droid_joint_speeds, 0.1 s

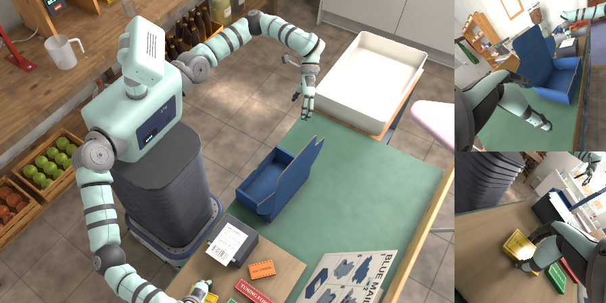R joints 57 49 -14 62 142 -137 -35, 554 -328 26, 0 2 -100, -21 98 2, 44, tips 12 10 105, 17 67 105, 3 67 105. L joints 35 95 -10 101 151 -74 4, 474 327 194, -11 -35 -93, -77 62 -14, 81, tips 13 10 103, 18 -89 104, 4 -89 105. Torso joints 189. Base. Camera 842 -472 1175, -38 43 -82, 80 60 -6

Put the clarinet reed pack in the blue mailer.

[0.00, 0.00, 0.00, 0.00, 0.00, 0.00, 0.00, 0.64, 0.000, 0.000, 0.000, 0.000, 0.000, 0.000, 0.000, 0.000, 0.000, 0.00, 0.00, 0.00, 0.00, 0.00, 0.00, 0.00, 0.00, 0.000, 0.000, 0.000, 0.000, 0.000, 0.000, 0.000, 0.000, 0.000, 0.000, 0.000, 0.000, 0.00]
